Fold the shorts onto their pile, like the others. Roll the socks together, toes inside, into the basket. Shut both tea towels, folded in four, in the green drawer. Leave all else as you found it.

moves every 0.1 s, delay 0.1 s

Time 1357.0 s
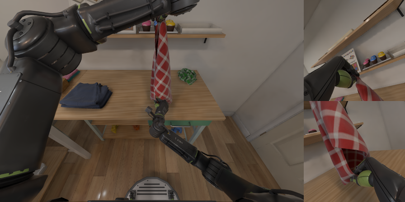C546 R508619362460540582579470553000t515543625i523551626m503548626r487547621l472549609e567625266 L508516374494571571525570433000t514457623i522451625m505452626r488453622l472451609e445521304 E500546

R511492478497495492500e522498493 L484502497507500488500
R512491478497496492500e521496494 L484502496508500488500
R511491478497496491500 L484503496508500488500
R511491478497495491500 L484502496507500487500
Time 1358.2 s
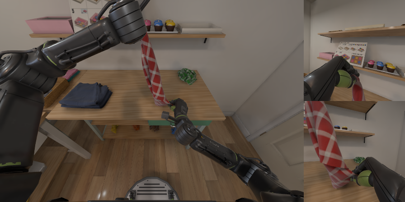C546 R527608344465566567550453573000t515545625i523552626m503548626r487547621l472549609e597614263 L488522371531553579565548442000t514457623i522450626m505452626r488453622l472451609e420537306 E500546

R519485499497496491500 L481509496495500484500
R519485500497495491500 L481509496495501484500
R519486500497495491500 L481509496495501484500
R519486499497496491500 L481509496495500484500t505470484
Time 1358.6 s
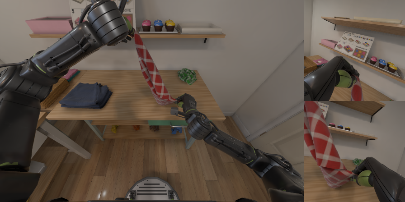C546 R537602344470574561537451579000t515545625i523552626m503548626r487547621l472549609e610602265 L479527369545550574574525438000t515456623i522450626m505452626r488453622l472451609e410547303 E500546

R518485499497496492500 L482509495495500485500
R513486502498496493500 L485509495492499487500e489508494
R507487505498496493500 L488508496489499489500e493504496
R505487506498496493500 L489508496488498491500e497502498
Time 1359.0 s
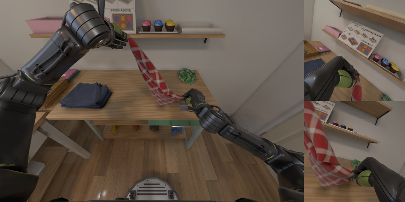C546 R543597344475579556527450582000t515546625i523552626m503548626r487547621l472549609e615595265 L474531368554546570578505437000t515456623i522450626m505452627r488453622l472451609e406551301 E500546

R505487506498497494500 L489509496488498492500i496521490e497502498
R504487505498497494500 L489508496488498492500
R504486505498497494500 L489508496488498491500
R504487505497496493500 L489509496487498491500
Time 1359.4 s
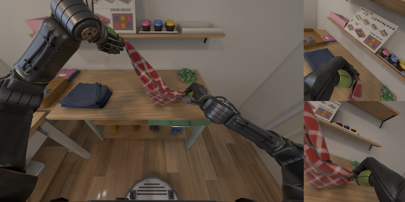C546 R546591347480583552517450585000t514546624i523552626m503548626r487547621l472549609e617588269 L469535366559551562578480441000t515456623i522449626m505452626r488453622l472451609e404552300 E500546

R504487506497496493500 L489509496487498491500
R504487506498497494500e502485508 L489509496488498491500
R505487505498497494500e502486507 L489509496488498492500
R505487505498497494500e501488507 L489509495488498492500
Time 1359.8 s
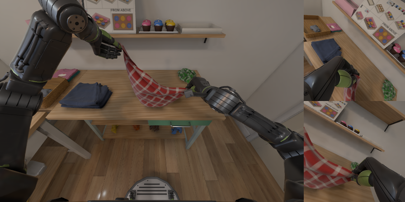C546 R548587350485586548509452588000t514547624i523552626m503548626r487547621l472549609e617584272 L465540365564553555576462448000t515455623i522449626m505452626r488453622l472451609e403554299 E500546

R504487505498496494500 L490509495488498491500e493499496
R504487505498496493500 L489508496488498491500e490496494
R504487505498497493500 L488508496488498491500e492497495
R504487506498497494500 L489509496488498491500e494501496
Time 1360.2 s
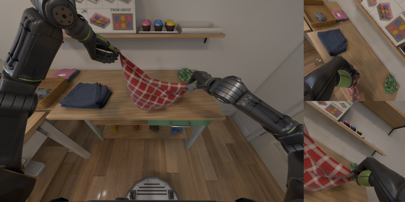C546 R550582352491589545499455589000t514547624i523552626m503549626r487547621l472549609e618578274 L461544363570554547572444459000t515455623i522449626m505452626r488453622l472451609e400554297 E500546

R503487505498497494500 L490510496487498492500e494501496
R503487503499498496500e498495506 L491510496486497494500e496494497
R502488501e498495505 L492510497485495496500e497490497
R502488501 L493510497485495497500e498488498
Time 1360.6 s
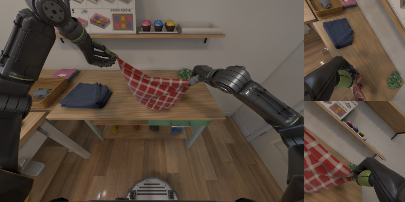C546 R552577355497591542492458590000t514547624i523553626m503549626r487547621l472549609e617575277 L457549362574554539565429474000t515455623i522448626m505452626r488453622l472451609e397553295 E500546

R501488501 L494510496485495496500e499489498
R501488501 L493511497485495496500e499490498
R501490500 L492512497485495497500e502493501
R501485501 L493508497485495497500e504490503
